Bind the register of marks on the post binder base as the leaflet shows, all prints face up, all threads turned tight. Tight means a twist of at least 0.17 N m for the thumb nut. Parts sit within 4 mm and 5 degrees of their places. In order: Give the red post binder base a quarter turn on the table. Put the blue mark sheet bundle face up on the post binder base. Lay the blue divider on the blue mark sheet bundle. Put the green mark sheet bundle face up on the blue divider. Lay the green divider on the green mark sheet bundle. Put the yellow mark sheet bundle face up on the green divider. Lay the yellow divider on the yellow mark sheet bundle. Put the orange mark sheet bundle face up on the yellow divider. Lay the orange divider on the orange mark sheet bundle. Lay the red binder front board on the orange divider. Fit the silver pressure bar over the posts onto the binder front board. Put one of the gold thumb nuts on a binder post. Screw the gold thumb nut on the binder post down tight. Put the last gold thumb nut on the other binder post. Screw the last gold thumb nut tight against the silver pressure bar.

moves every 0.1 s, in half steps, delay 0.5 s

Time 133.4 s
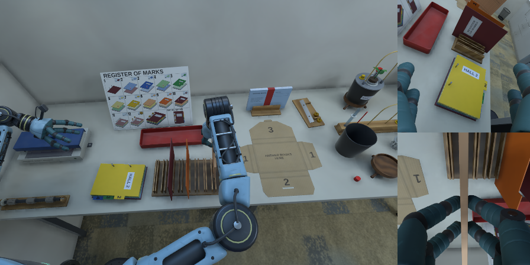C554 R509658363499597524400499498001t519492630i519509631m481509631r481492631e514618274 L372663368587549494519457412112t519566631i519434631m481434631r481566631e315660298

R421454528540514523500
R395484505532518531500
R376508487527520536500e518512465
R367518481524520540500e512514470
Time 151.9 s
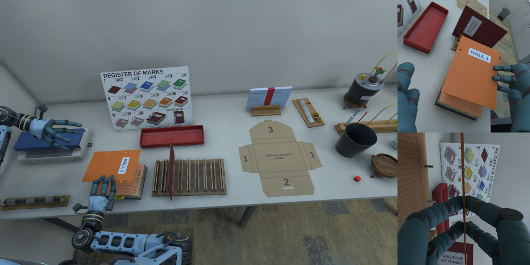C554 R405693331504509600497400509000t518495629i519506630m481506630r481496631e477676266 L371663368587549494519457412112t519566631i519434631m481434631r481566631e315660298

hold
hold
hold
hold
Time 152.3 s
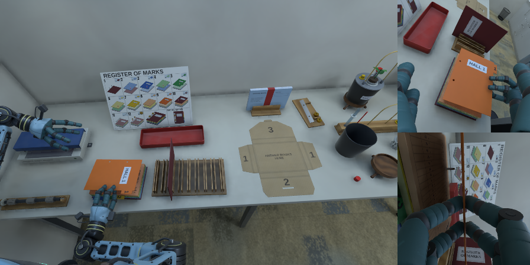C554 R404701329505507600500400507000t518495629i519506630m481506630r481496631e474677264 L372663368587549494519457412112t519566631i519434631m481434631r481566631e315659298

R502500498
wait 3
R500502498500502502500
R500506498
R500512498502504502500
R500514498
R500516498
R500516498500500500500t500526483i500460462m500459463
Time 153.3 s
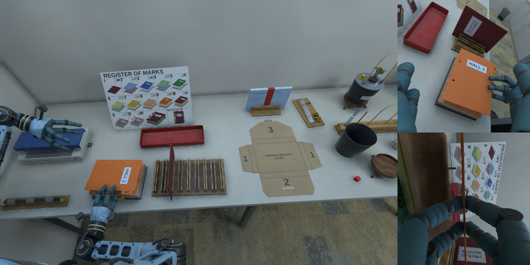C554 R404702329505508600500400508000t518495629i519506630m481506630r481496631e474677264 L372663368587549494519457412112t519566631i519434631m481434631r481566631e315659298

R500516498
R500514498498500500500
R500508498489500502500
R500504498479500502500
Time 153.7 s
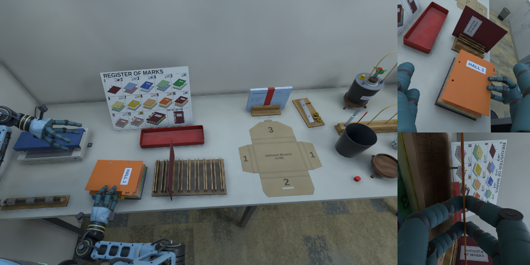C554 R404704329507507600502400507000t518495629i519506630m481506630r481496631e473678263 L371663368587549494519457412112t519566631i519434631m481434631r481566631e315659298

R500500498473498503500
R500498498471498502500
R500496498479498502500
R500498498487500501500
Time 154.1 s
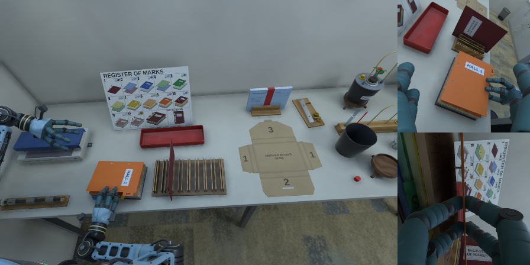C554 R404706329507508599502400508000t518495630i519506630m481506630r481495631e472678263 L372663368587549494519457412112t519566631i519434631m481434631r481566631e315659298

hold
hold
hold
R500496498t500521487i500467474m500467474r500534473
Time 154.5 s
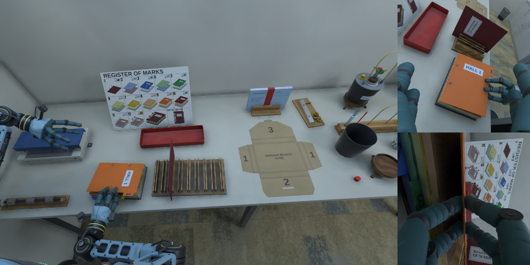C554 R404707329506522597503403522000t518495630i519506630m481506630r481495631e475678263 L372663368587549494519457412112t519566631i519434631m481434631r481566631e315659298

R502494498t500507496i500487493m500487493r500513493
R502492498t500499500i500501500m500501500r500499500
R500492498t500497500i500503500m500503500r500497500
R500490498t500496500i500505500m500505500r500496500
R501492496t500491500i500509500m500510500r500489499
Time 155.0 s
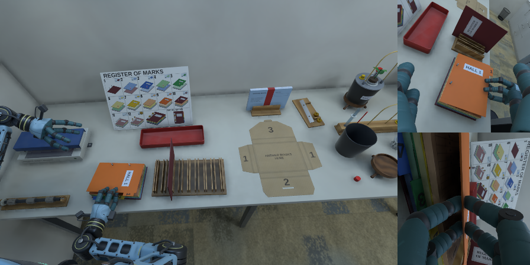C554 R404707329506526596503403525000t518495630i519506630m481506630r481495631e475678263 L372663368587549494519457412112t519566631i519434631m481434631r481566631e315660298

R500494480t500491501e502500500
R498492461t500494501m500505501r500493500e504502493
R498472449504500499500r500498500e506502489
R498448449509498496500e508500489
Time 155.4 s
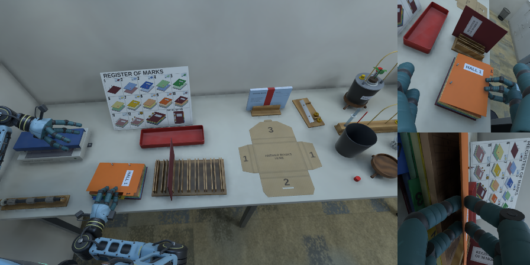C554 R404706329506526596503403526001t518491630i519508631m481509630r481492631e475678263 L372663368587549494519457412112t519566631i519434631m481434631r481566631e315660298

R504416478514496493500e517492506
R511398515513492486500e528480524
R521392557508486481500e538468543
R527400585503484476500e546456553
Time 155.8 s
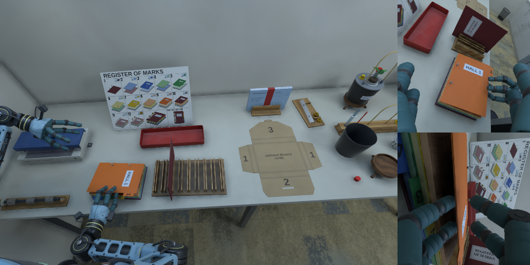C554 R404705325506526596503403526017t518483631i519516631m481517631r481483631e476678262 L372663368587549494519457412112t519566631i519434631m481434631r481566631e315660298

R530408600499482473500e549448559
R531412607497480473500
R532412611497480473500
R534412611495480473500
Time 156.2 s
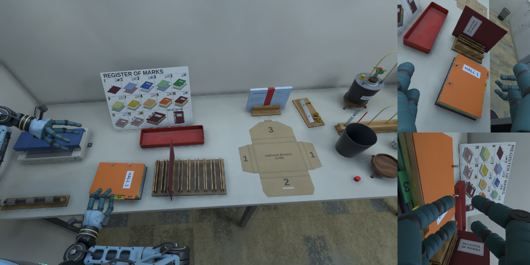C554 R405691323504520598498402520018t518483631i519517631m481517631r481483631e479675264 L371663368587549494519457412112t519566631i519434631m481434631r481566631e315659298

R536414612494478470500e546424554
R539416606492476470500e547416551
R546424593488474469500e553410540
R552434574482472470500
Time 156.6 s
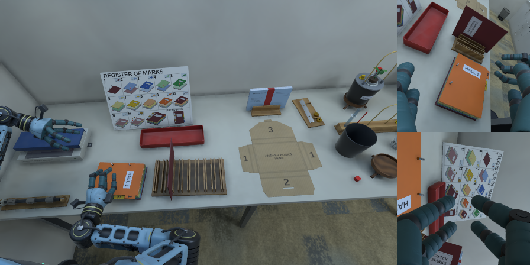C554 R409677340497521598481404520018t518483631i519517631m481517631r481483631e487667274 L372663368587549494519457412112t519566631i519434631m481434631r481566631e315660298

R556450546476470470500
R557464520471470472500
R557480500469470473500
R558490486466470475500
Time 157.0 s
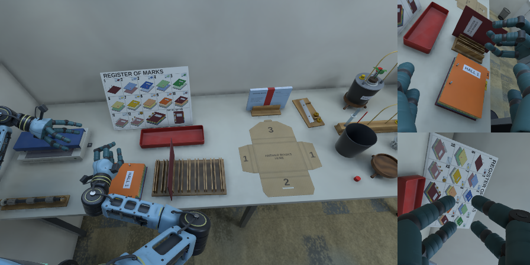C554 R414663358488525596463409519018t518483631i519517631m481517631r481483631e494654282 L372663368587549494519457412112t519566631i519434631m481434631r481566631e315660298

R557496479466472477500
R556498477464472476500
R556500477464472476500
R554500476464472476500
